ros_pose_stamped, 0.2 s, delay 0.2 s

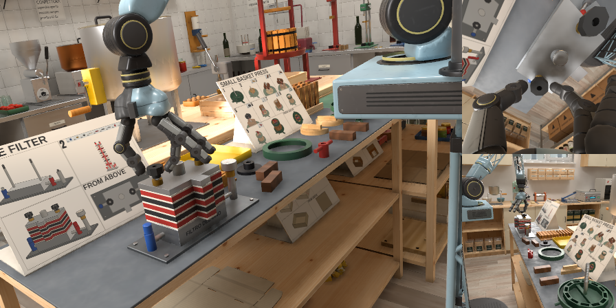R 528 409 195, 0 0 -100, -90 -44 0, 43, tips 0 -34 176, 30 125 157, 0 32 178, -30 124 157. Base. Camera -110 1036 472, 54 -79 -30, -84 -52 -13
pose: {position: {x: 0.5284, y: 0.4090, z: 0.1954}, orientation: {x: 0.849, y: -0.528, z: 0.001, w: 0.002}}
gripper: {position: 0.0430}
thumb: {thumb_x: 0.0000, thumb_y: -0.0342, thumb_z: 0.1759}
index: {index_x: 0.0303, index_y: 0.1249, index_z: 0.1566}
middle: {middle_x: 0.0000, middle_y: 0.0320, middle_z: 0.1780}
ring: {ring_x: -0.0303, ring_y: 0.1243, ring_z: 0.1571}
base: {forward: 0.0000, left: 0.0000, turn_left: 0.000}

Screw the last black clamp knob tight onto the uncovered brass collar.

pose: {position: {x: 0.5277, y: 0.4092, z: 0.1957}, orientation: {x: 0.847, y: -0.531, z: 0.002, w: 0.003}}
gripper: {position: 0.0409}
thumb: {thumb_x: 0.0000, thumb_y: -0.0322, thumb_z: 0.1759}
index: {index_x: 0.0303, index_y: 0.1250, index_z: 0.1565}
middle: {middle_x: 0.0000, middle_y: 0.0300, middle_z: 0.1780}
ring: {ring_x: -0.0303, ring_y: 0.1238, ring_z: 0.1576}
